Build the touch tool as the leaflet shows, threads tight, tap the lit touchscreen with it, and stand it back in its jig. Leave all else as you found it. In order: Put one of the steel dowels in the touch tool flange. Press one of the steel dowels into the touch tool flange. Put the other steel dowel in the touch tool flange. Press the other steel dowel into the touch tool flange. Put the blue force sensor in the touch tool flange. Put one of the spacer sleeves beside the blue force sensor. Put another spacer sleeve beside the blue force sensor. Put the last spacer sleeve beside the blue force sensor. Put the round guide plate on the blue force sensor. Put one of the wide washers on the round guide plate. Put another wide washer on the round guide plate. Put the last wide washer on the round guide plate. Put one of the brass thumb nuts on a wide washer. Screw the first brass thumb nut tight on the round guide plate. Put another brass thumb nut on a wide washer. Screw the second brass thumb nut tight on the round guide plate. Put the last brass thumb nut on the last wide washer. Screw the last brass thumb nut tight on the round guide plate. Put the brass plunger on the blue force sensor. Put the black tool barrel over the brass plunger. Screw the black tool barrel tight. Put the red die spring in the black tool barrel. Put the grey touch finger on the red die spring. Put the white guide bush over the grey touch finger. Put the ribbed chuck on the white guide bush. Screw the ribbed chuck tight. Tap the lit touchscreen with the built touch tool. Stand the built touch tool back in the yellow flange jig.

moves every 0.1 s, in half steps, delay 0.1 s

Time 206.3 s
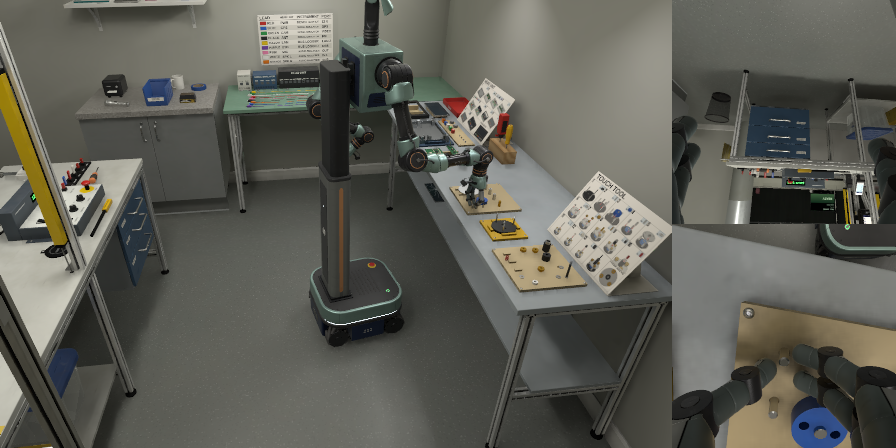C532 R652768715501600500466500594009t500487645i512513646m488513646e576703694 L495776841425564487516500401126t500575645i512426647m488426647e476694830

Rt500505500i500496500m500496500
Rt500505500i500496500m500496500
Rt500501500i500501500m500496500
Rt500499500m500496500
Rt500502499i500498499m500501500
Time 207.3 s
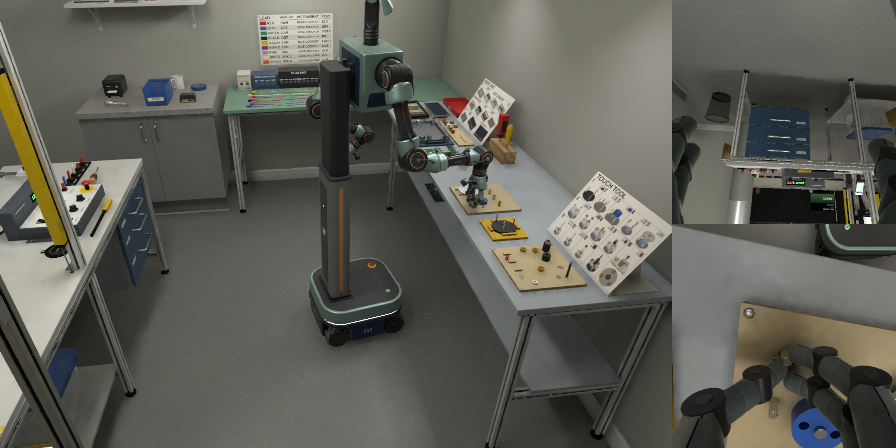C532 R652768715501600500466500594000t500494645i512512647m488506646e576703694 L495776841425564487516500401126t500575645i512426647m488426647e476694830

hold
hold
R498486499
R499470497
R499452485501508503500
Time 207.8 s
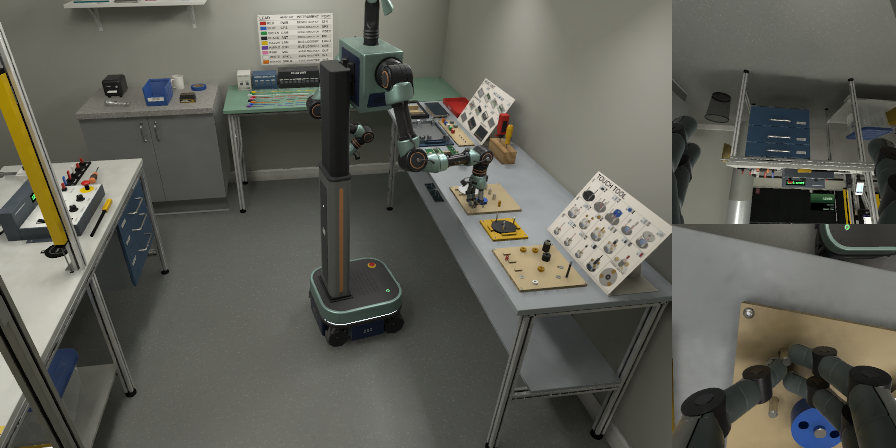C532 R652766715501600500466500594000t500493646i512511647m488506646e576703693 L496776841425564487516500401126t500575645i512426647m488426647e476694830

R500442468503516503500
R501438448505528504500
R502442433506534506500
R503456437506532506500
R502474452505526504500
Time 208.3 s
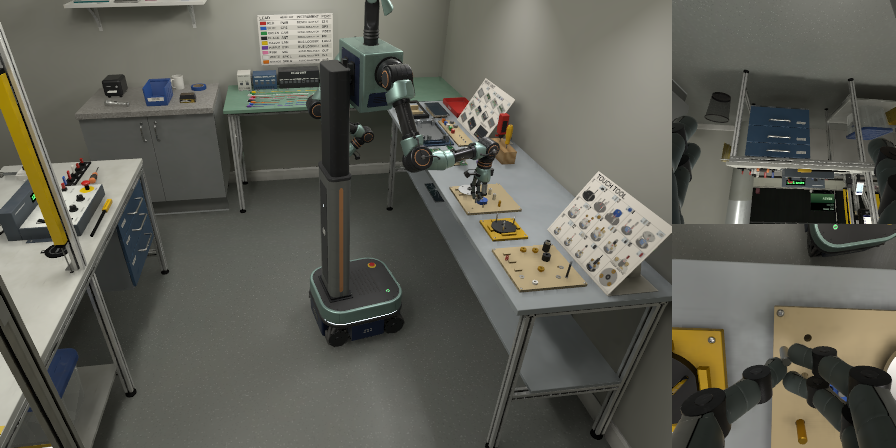C532 R653752704497600504485496599000t500493646i512511647m488506646e579693675 L495776841425564487516500401126t500575645i512426647m488426647e476694830

R500494470503516503500
R499504485501508503500
R499504496
hold
hold
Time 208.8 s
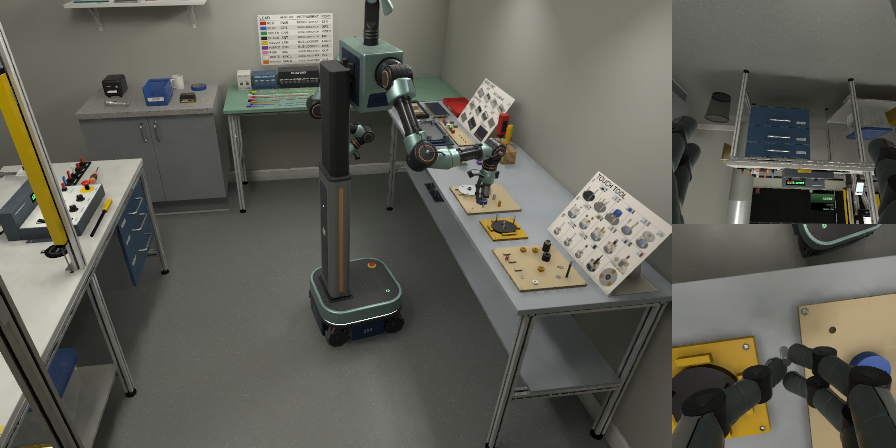C532 R653751698496600506496494600000t500493646i512511647m488506646e580690671 L496776841425564487516500401126t500575645i512426647m488426647e476694830

hold
R507488492
R520480479
R544478452501500498500
R567486430503502499500
R579500419
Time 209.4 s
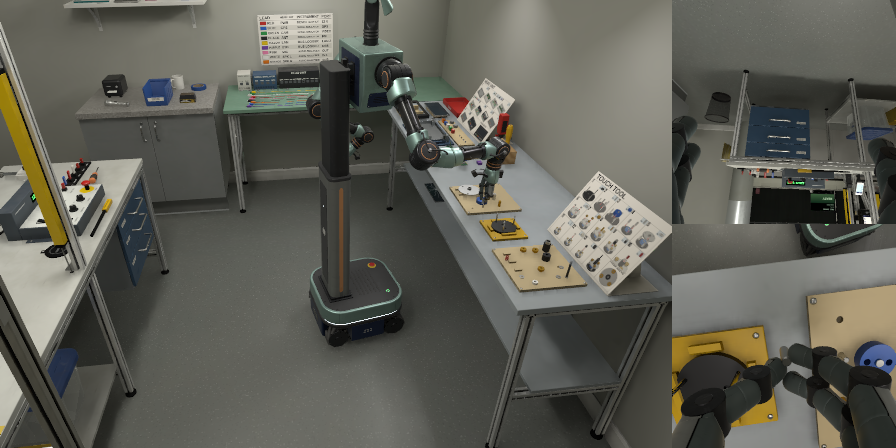C532 R659748691496600506496493600000t500493646i512511647m488506646e586686670 L495776841425565487516500401126t500575645i512426647m488426647e476694830

R578516421503500499500
R556532443
R530542468
R510546489
R501542498
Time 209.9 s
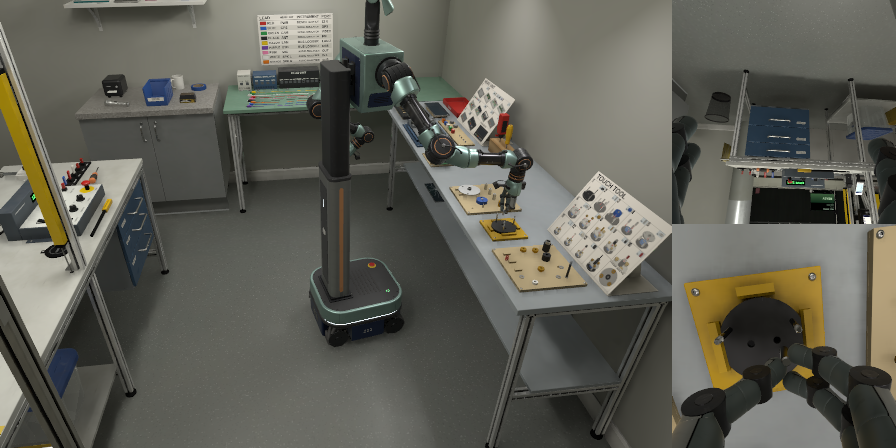C532 R674756676496600509496491600000t500493646i512511647m488506646e598685678 L496776841425564487516500401126t500575645i512426647m488426647e476694830

R497530501
R498518499
R498506499
hold
R497498501
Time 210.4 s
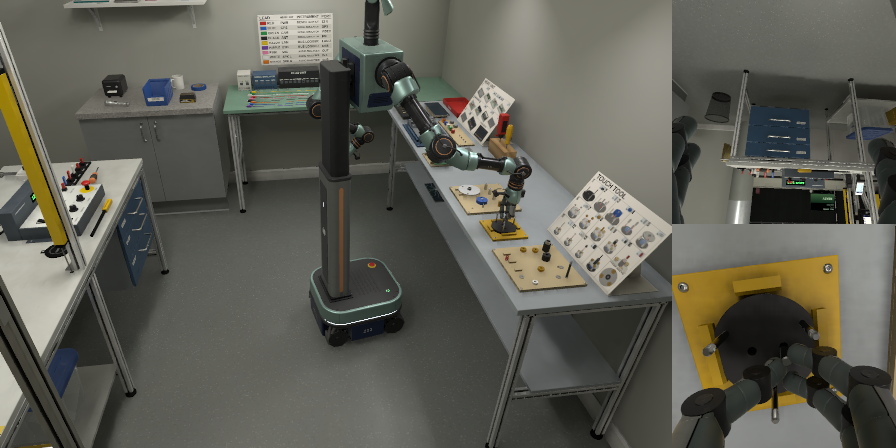C532 R674761676497600508496492600000t500493646i512511647m488506646e599686680 L496776841425564487516500401126t500575645i512426647m488426647e476694830

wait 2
R497502501
R497508503
R497510503
R499510502500502500500
hold
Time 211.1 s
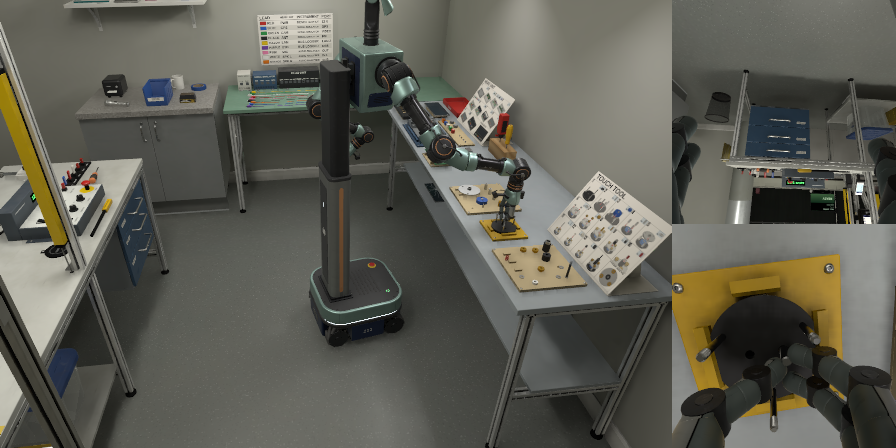C532 R674763676497600508496492600000t500494646i512511647m488506646e600686681 L496776841425564487516500401126t500575645i512426647m488426647e476694830

R497502501t500501499
hold
Rt500502499
Ri500496498
Rt500501500i500499500
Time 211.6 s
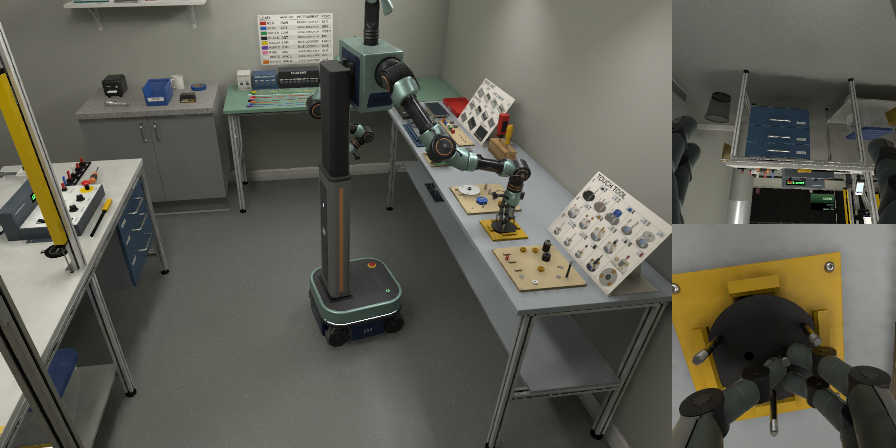C532 R674764676497600508497492600000t500493645i512511647m488506646e600687681 L496776841425564487516500401126t500575645i512426647m488426647e476694830

Rt500499500i500501500m500501500
Rt500498500i500502500m500503500
Rt500496500i500504500m500504500
Rt500495500i500505500m500505500
Rt500492500i500506500m500507501
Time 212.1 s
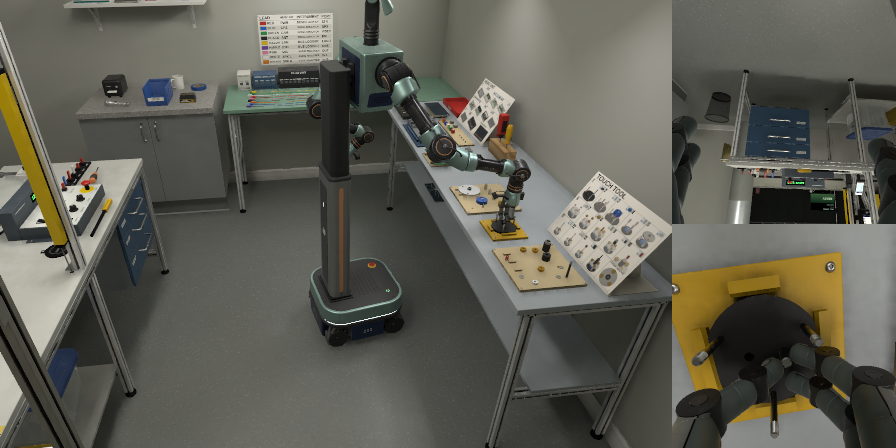C532 R674764676496600508497492600005t500489645i512514647m488509645e600687681 L496776841425564487516500401126t500575645i512426647m488426647e476694830

Ri500502500
hold
hold
Rm500502500
R499490502
R497482501
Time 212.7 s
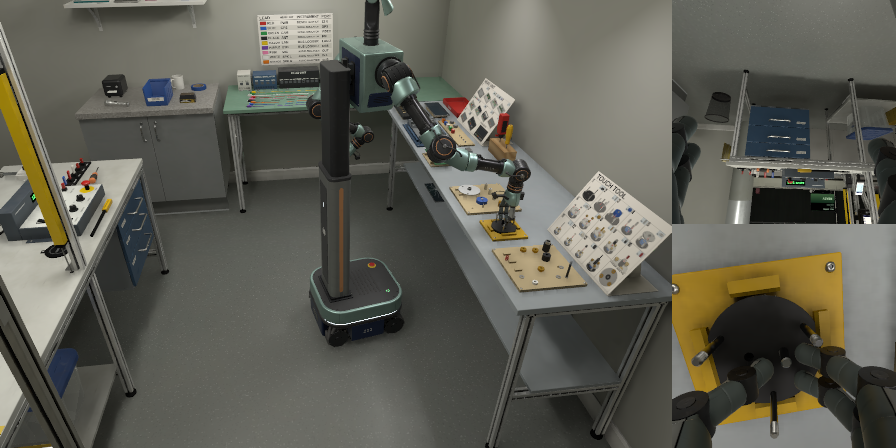C532 R674764677496600508497492600016t500483645i512517647m488516646e600687681 L496776841425564487516500401126t500575645i512426647m488426647e476694830

R498470499
R497462501t500496500i500504500m500504500
R497462501t500487500i500512500m500512500
R496468505t500479500i500520500m500520500
R494476517498500499500t500482500i500518500m500518500
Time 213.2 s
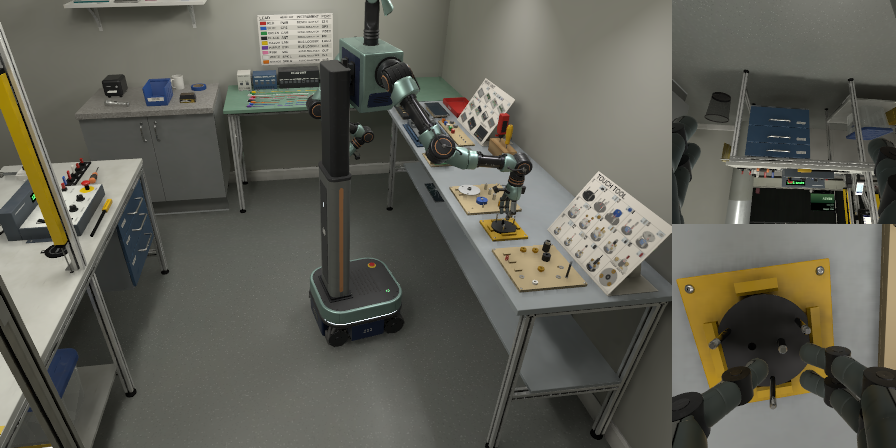C532 R674756677497600508497492600037t500472646i512526647m488526646e598685677 L496776841425564487516500401126t500575645i512426647m488426647e476694830

R491486531494498498500
R491498539491498497500
R490504541491500497500
R491510533492500497500
R494510523
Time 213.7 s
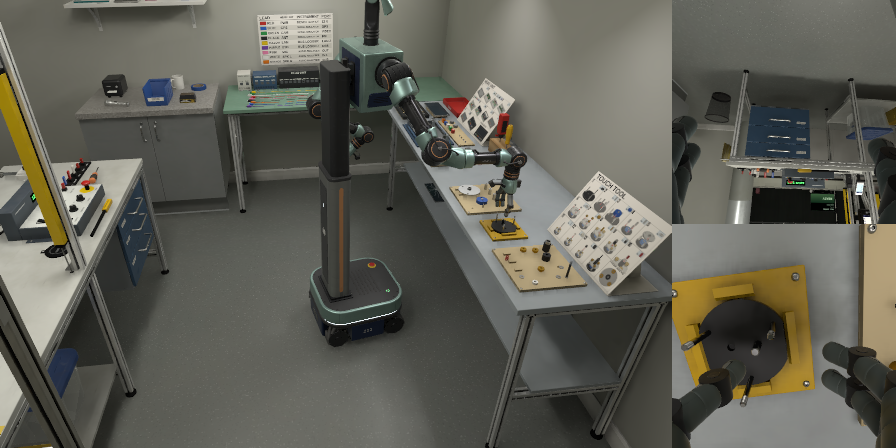C532 R672756685499600501496499600059t500461646i512538647m488537646e594689680 L496776841425564487516500401126t500575645i512426647m488426647e476694830

R497510514
R498508506498500499500
hold
R497500501
hold
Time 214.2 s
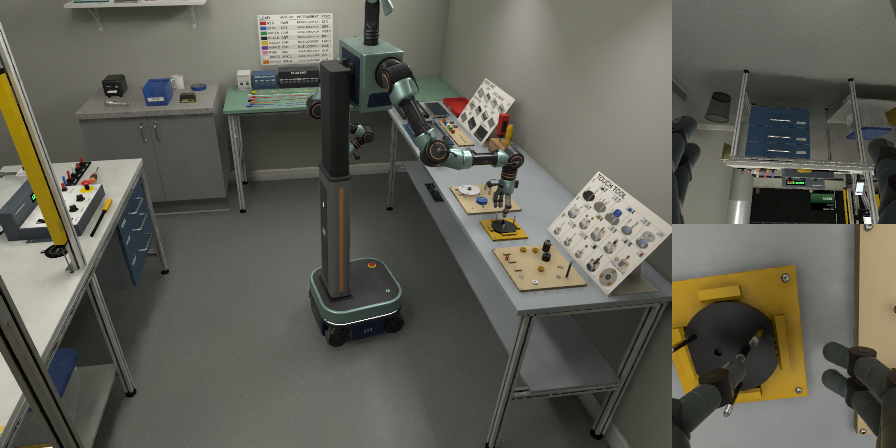C532 R672758687499600500496500600059t500461646i512538647m488537646e594691682 L496776841425564487516500401126t500575645i512426647m488426647e476694830

hold
R497506501
R496514501501500498500
R497516501
R497514501
R499512502
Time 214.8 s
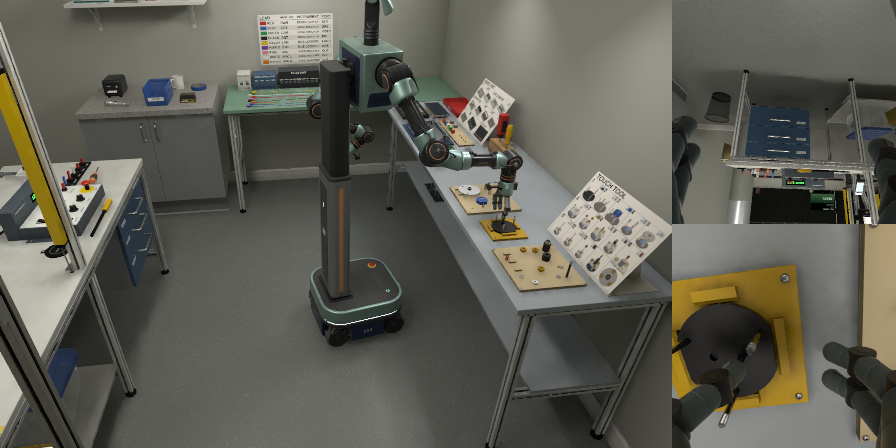C532 R672761687500600500496500600059t500461645i512538647m488537646e593691683 L496776841425564487516500401126t500575645i512426647m488426647e476694830

R498516499
R498518499
R496520499
R496522499t500498501
R496524499
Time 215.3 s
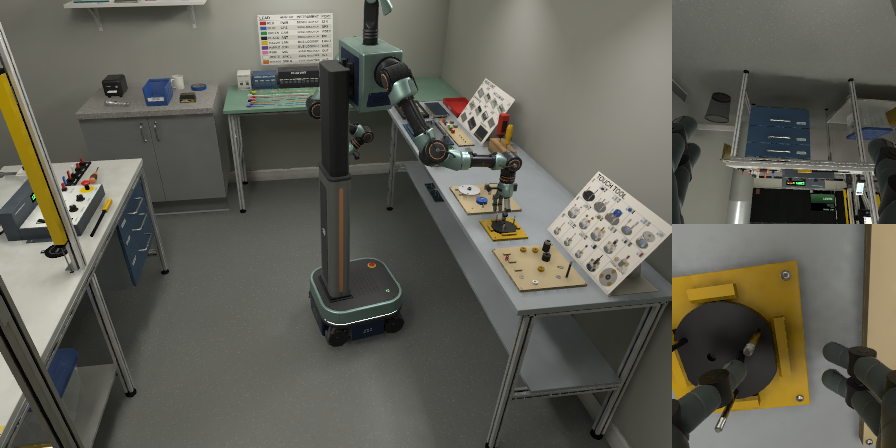C532 R672763686501600498496502600058t500462645i512538647m488537646e594692684 L495777841425565487516499401126t500575645i512426647m488426647e476694830

hold
Rt500497501
R497508501
R495500502t500497502
R496498501
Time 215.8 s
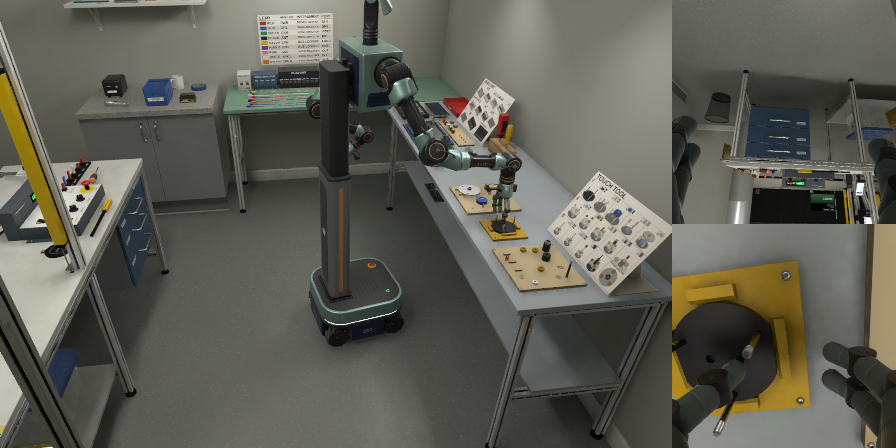C532 R672763687501600498496502600060t500461645i512538647m488537646e594692684 L495777841425565487516500401126t500575645i512426647m488426647e476694830

hold
hold
hold
R498488499t500499500
R498472499t500503500i500496500m500496501
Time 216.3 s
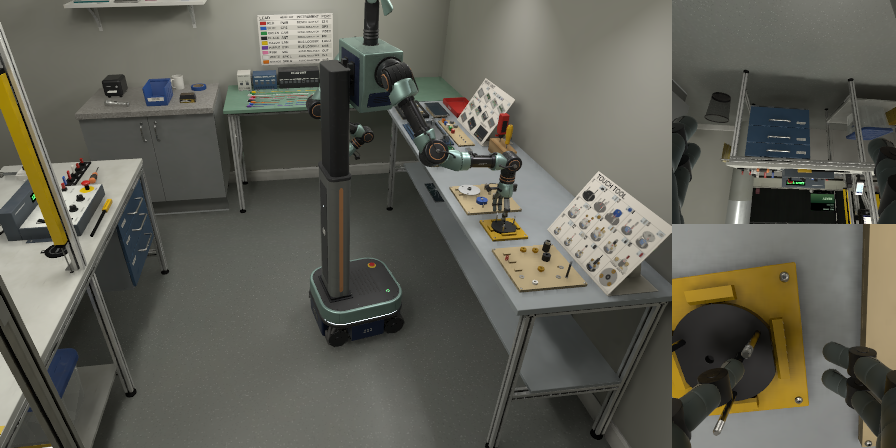C532 R672761687500600500496500600061t500460646i512538647m488537646e593692683 L496776841425564487516500401126t500575645i512426647m488426647e476694830

R497458501502504501500t500512499i500488499m500488500
R495454509502514501500i500488500
R490466524500540500500t500513499i500488500m500488500
R484484541500568500500t500513500i500489500m500489500
R482498553502586501500t500509498i500494499m500494499
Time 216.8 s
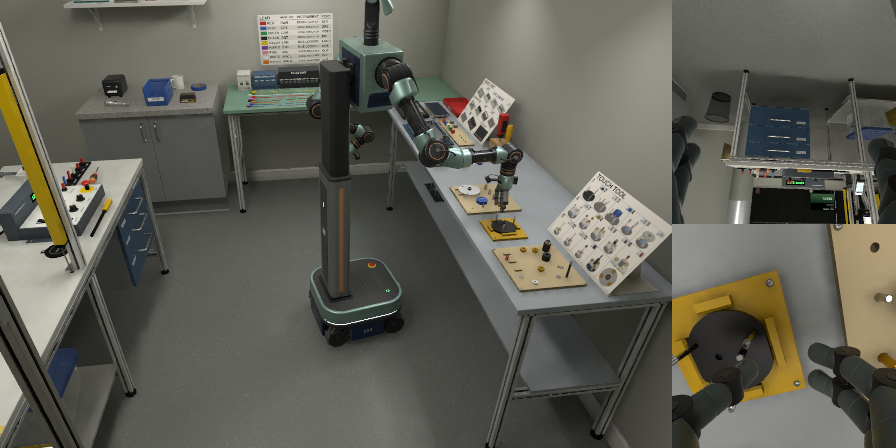C532 R670754691500600500523500597031t500475646i512523647m488523647e592691681 L495776841425564487516500401126t500575645i512426647m488426647e476694830

R480506557502592501500t500502500i500497500m500497500
R480512559502598501500t500505499i500496499m500496499
R480516559501598498500t500515495i500488496m500488496
R478520558501598498500t500502500i500498500m500498500
R479522554500592500500t500510497i500491498m500491498
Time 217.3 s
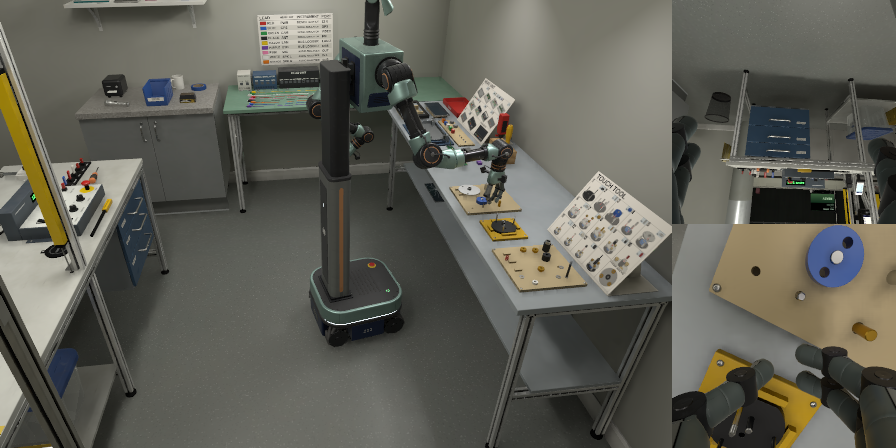C532 R666757706501600501588499547008t500488642i512513644m488513644e587698689 L496776841425564487516500401126t500575645i512426647m488426647e476694830

R484524547502580501500t500493503i500505502m500505502
R486524540503566499500
R490522524501542498500m500506502
R494516511500522500500
R497508503
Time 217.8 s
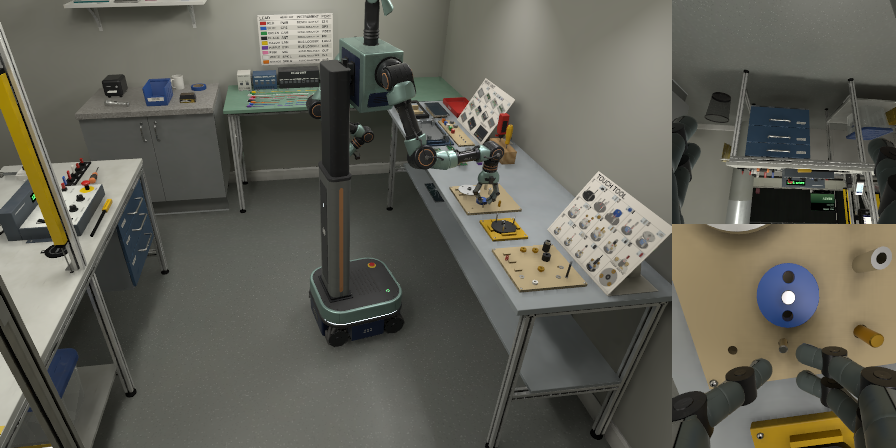C532 R663763714502600501600498499019t500482645i512518646m488518646e584702696 L496776841425564487516500401126t500575645i512426647m488426647e476694830

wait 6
R498498499
hold
hold
R500508500499500502500
R500518500
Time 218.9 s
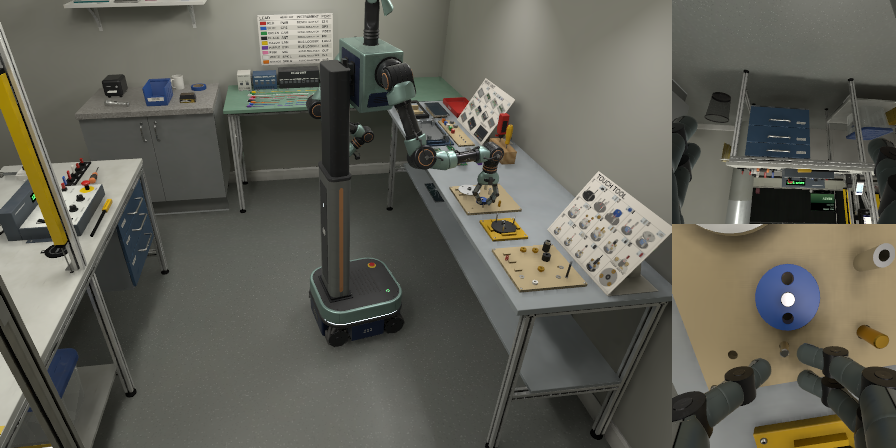C532 R663764714501600501600499499019t500481645i512518646m488518647e585702696 L495776841425564487516500401126t500575645i512426647m488426647e476694830

R500520500499500502500
R499516502
R499508502
hold
hold
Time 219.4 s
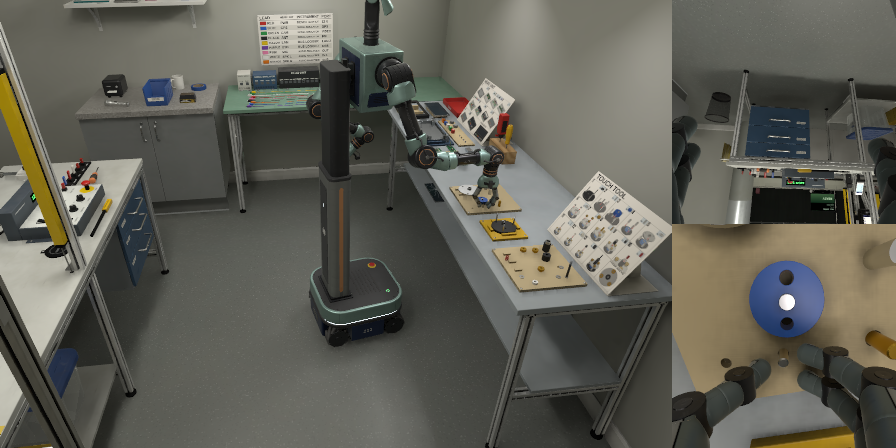C532 R663768714500600500600500499019t500481645i512518646m488518647e585702698 L496776841425564487516500401126t500575645i512426647m488426647e476694830

Rt500504500i500497500m500496500
Rt500505500i500496500m500495500
Ri500496500m500495500
Rt500505500i500496500m500495500
Rt500505500i500496500m500495500
Ri500496500m500495500
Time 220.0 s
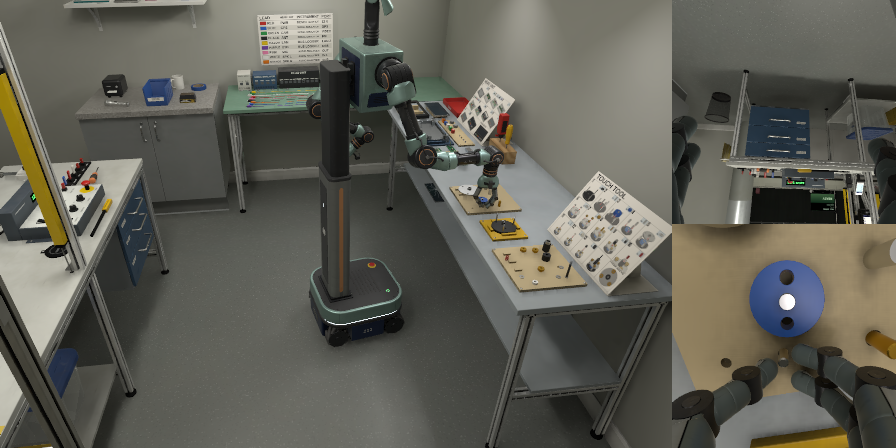C532 R663768714500600500600500499007t500488645i512513646m488511647e585702698 L496776841425564487516500401126t500575645i512426647m488426647e476694830

Rt500505500i500496500m500495500
Rt500505500i500496500m500495500
Rt500502500i500498500m500495500
Rt500502499i500498499m500498499
Rt500503498i500496498m500499498
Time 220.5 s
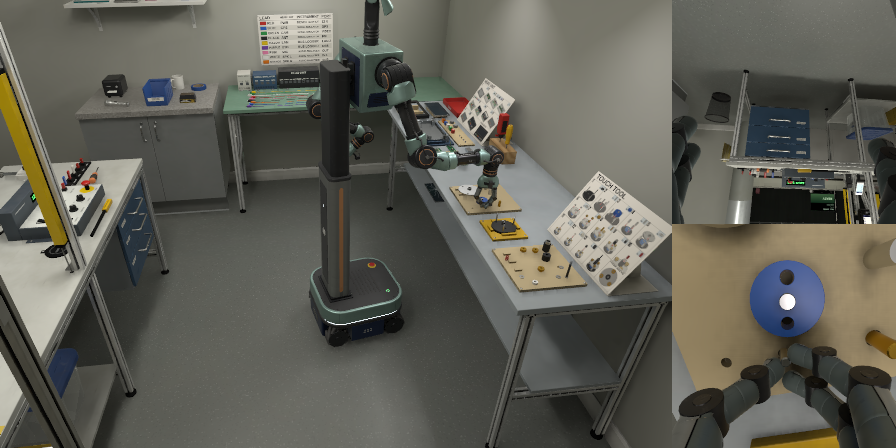C532 R663768714500600500600500499000t500492646i512511647m488505647e585702698 L496776841425564487516500401126t500575645i512426647m488426647e476694830

Rt500505498i500494498m500497498
hold
Rm500498500
hold
R498496499
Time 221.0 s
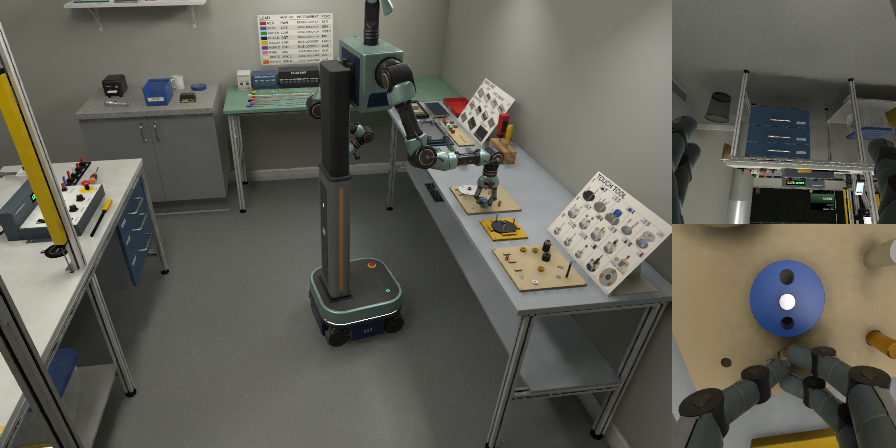C532 R663768714500600500600500499000t500493645i512510647m488503646e585702698 L496776841425564487516500401126t500575645i512426647m488426647e476694830

R498488499
R498474499
R503460492501508498500
R508450484501516496500
R516442472502526494500
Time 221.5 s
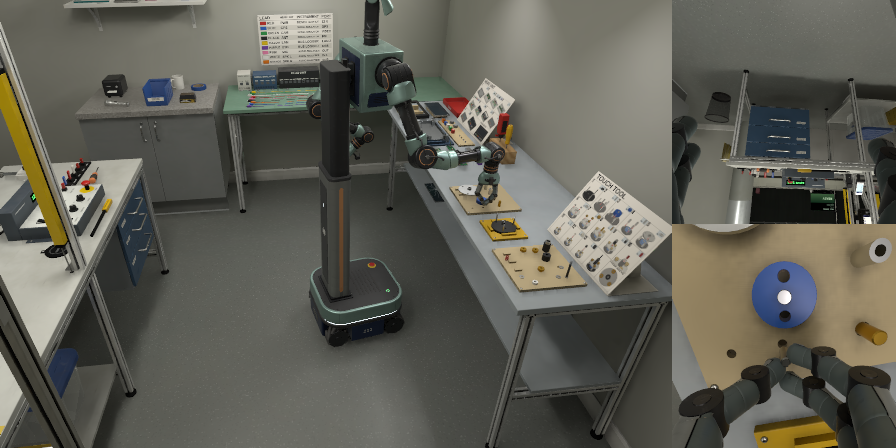C532 R664759712502600501600498491000t500493645i512510647m488503646e586701694 L496776841425564487516500401126t500575645i512426647m488426647e476694830

R520442467505532493500
R519454469505530493500
R515470475503524492500
R510486484502518494500
R506494489501512496500
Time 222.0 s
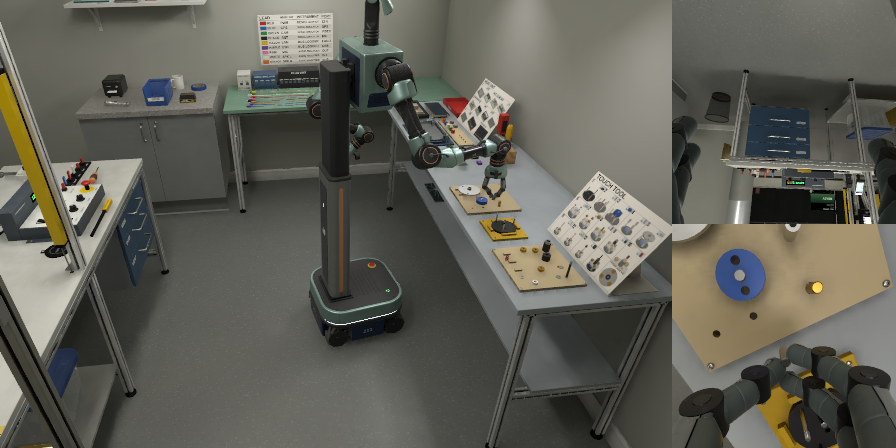C532 R669751706508600502595493470000t500493645i512510647m488503646e587696685 L496776841425564487516500401126t500575645i512426647m488426647e476694830

hold
hold
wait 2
R497500501
hold
hold
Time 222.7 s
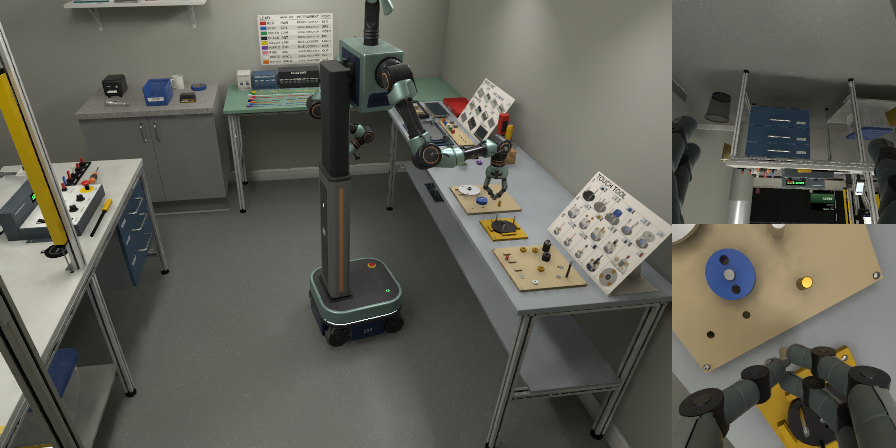C532 R669751705508600502595493468000t500493645i512510647m488503646e587696685 L496776841425564487516500401126t500575645i512426647m488426647e476694830

R497498501
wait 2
R500490487
R500482468
R505486432
R508496397
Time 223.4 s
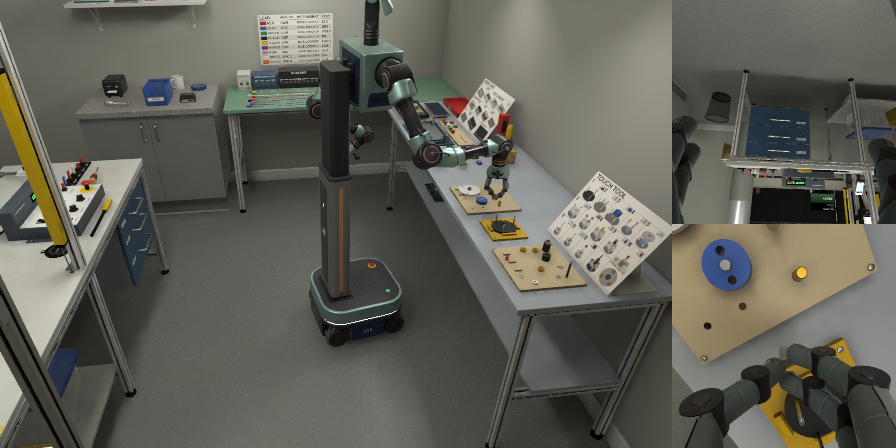C532 R670749699508600502595493468000t500493645i512510647m488503646e587692679 L496776841425564487516500401126t500575645i512426647m488426647e476694830

R510506372499500502500
R509516370
R507524394498502499500
R505528425
R503534461
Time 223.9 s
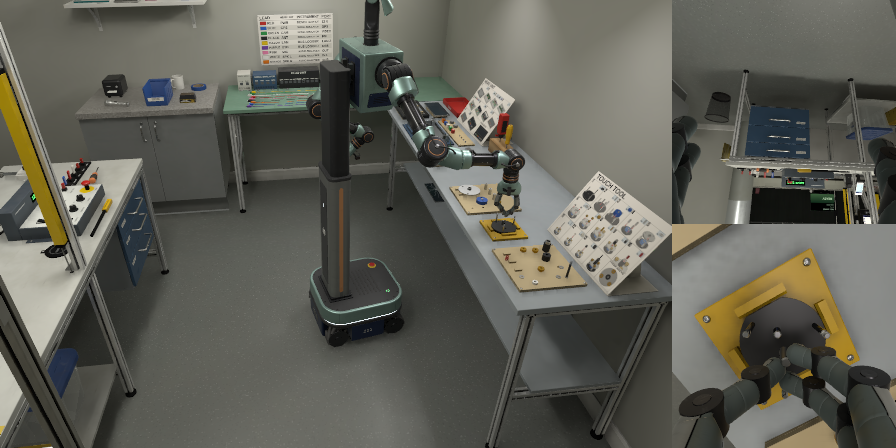C532 R672754670508600502594493467000t500493645i512510647m488503646e589683669 L496776840425564487516500401126t500575645i512426647m488426647e476694830

R500538487
R497532501
R499518502
R499506502
hold
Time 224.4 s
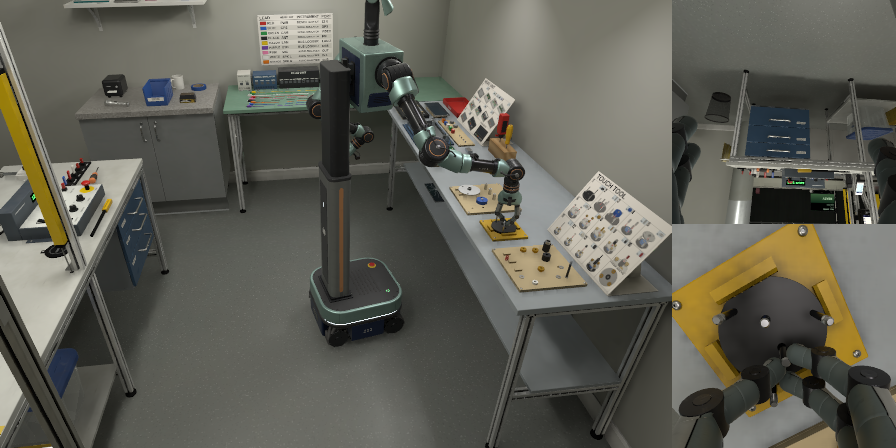C532 R673762668508600501594493467000t500493645i512510647m488503646e591685672 L496776841425564487516500401126t500575645i512426647m488426647e476694830

R497498501
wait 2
R497502501
R496508501500498500500
R496512501
R497510501
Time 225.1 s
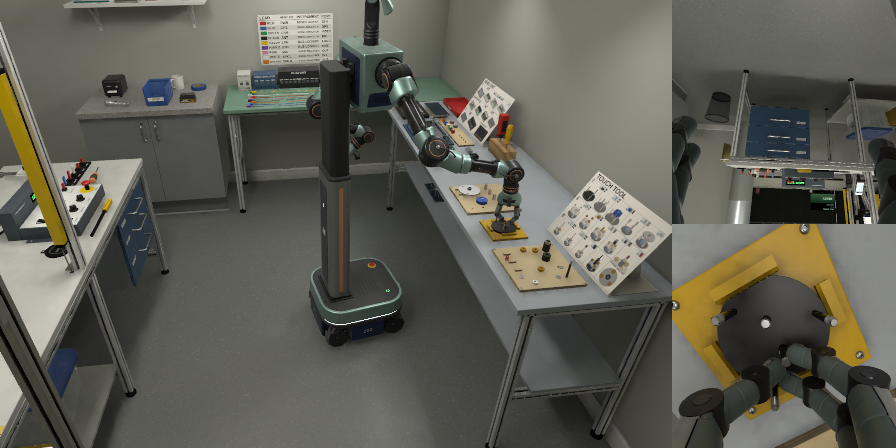C532 R672763668508600501595493468000t500493645i512510647m488503646e591686673 L496776841425564487516500401126t500575645i512426647m488426647e476694830

hold
R497502501
hold
hold
Rt500502500i500497499
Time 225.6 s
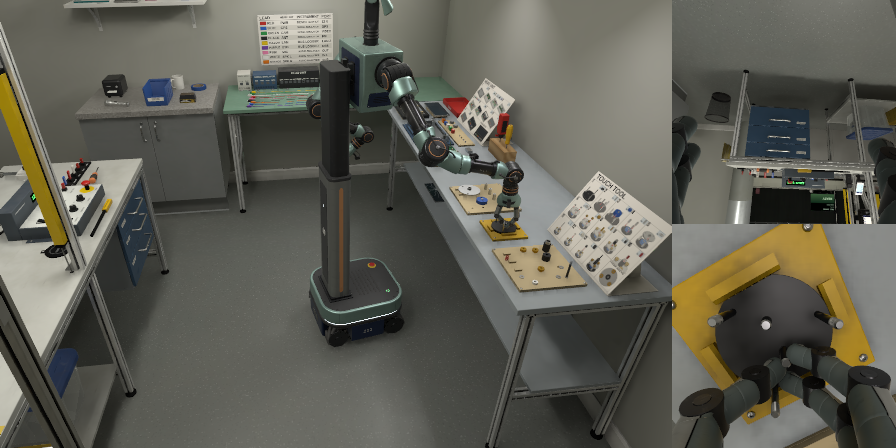C532 R672764668508600501595493468000t500493645i512510647m488503646e591686673 L495776841425565487516500401126t500575645i512426647m488426647e476694830

Rt500499500i500499500m500499500
Rt500498500i500502500m500502500
Rt500497500i500503500m500503500
Rt500496500i500504500m500505500
Rt500492500i500507500m500510501
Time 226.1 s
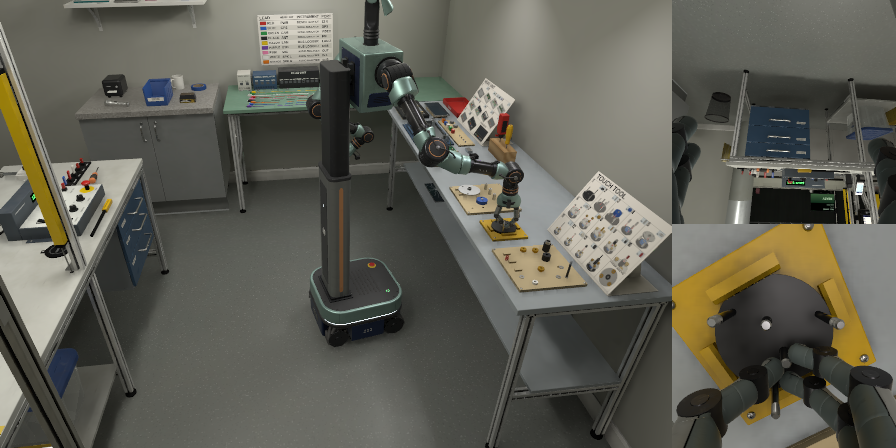C532 R672764668508600501595493468001t500490646i512512647m488505646e591686673 L496776841425564487516500401126t500575645i512426647m488426647e476694830

Ri500505500m500510501
Ri500502500
Ri500499500
hold
R497494501
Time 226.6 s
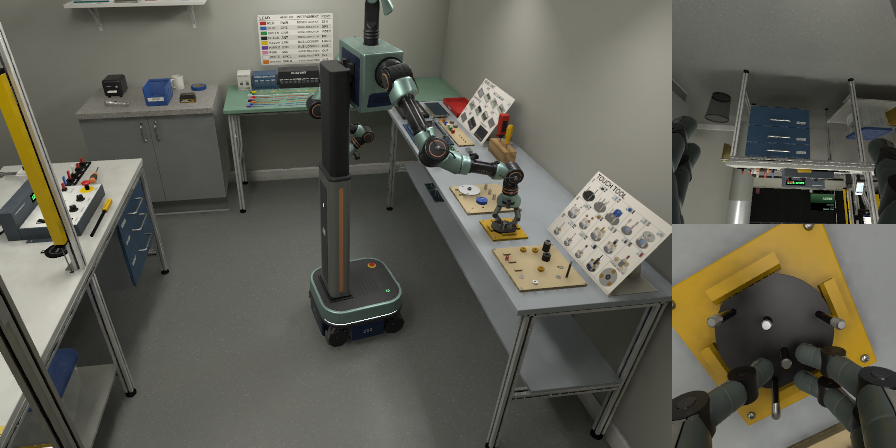C532 R672764668508600501595493468016t500483646i512516647m488515647e591686673 L496776841425564487516500401126t500575645i512426647m488426647e476694830

R497488501
R497478501
R497468501
R500462500t500492500i500508500m500508500
R500464500t500484500i500516500m500517500
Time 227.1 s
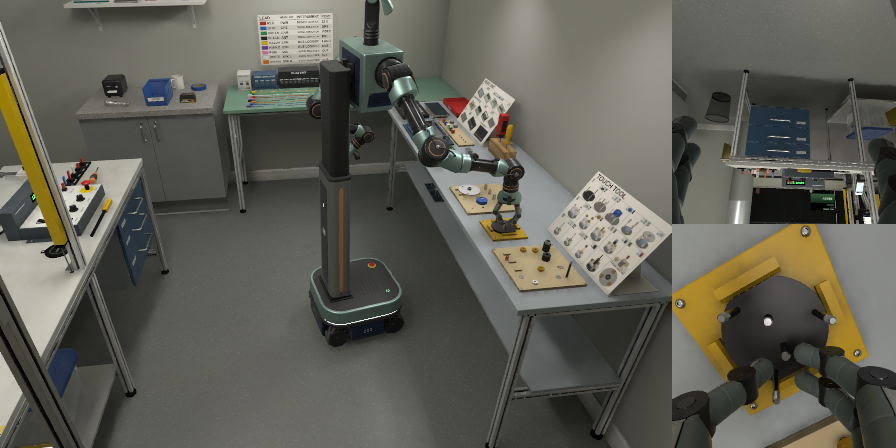C532 R672758668508600501595493468023t500479646i512519647m488519647e590684670 L496776841425564487516500401126t500575645i512426647m488426647e476694830

R509474499499500502500t500479500i500521500m500521500
R524482498499500504500
R535492495499502508500
R540500495499502510500
R535506497497500508500
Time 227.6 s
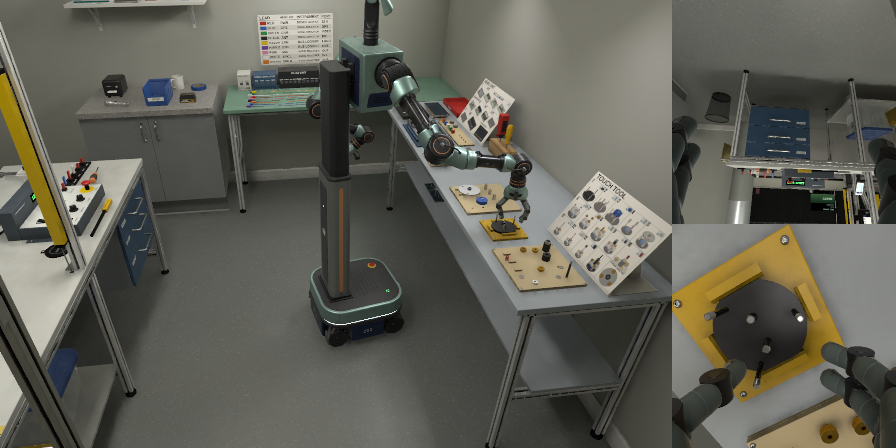C532 R679755666503600501595497467059t500461646i512537647m488537647e599683676 L496776841425565487516500401126t500575645i512426647m488426647e476694830

R525508500498500506500
R513508498
R504506499
R500504500
hold
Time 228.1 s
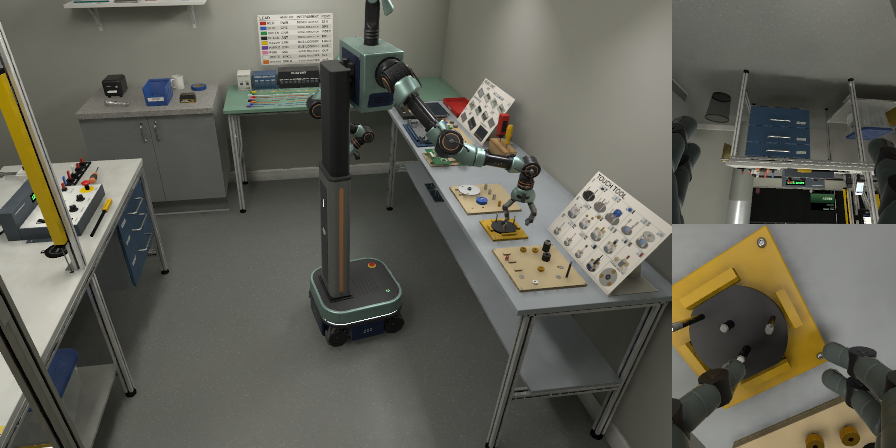C532 R683758666500600500595500467060t500461646i512538647m488537647e606681682 L496776841425565487516500401126t500575645i512426647m488426647e476694830

hold
hold
hold
R497504501500498500500
R498512499
R497514501
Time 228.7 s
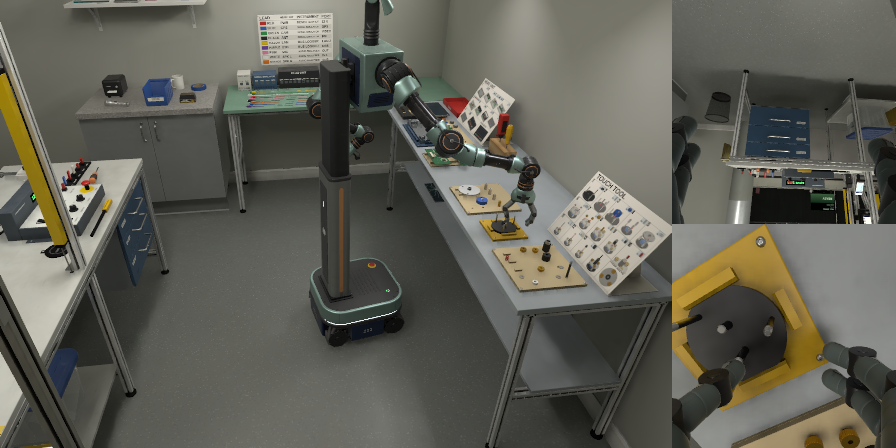C532 R683760666500600500595500468060t500461646i512538647m488537647e607681683 L496776841425564487516500401126t500575645i512426647m488426647e476694830

R497512501
R497512501
R497514501
R496518501
R497520501
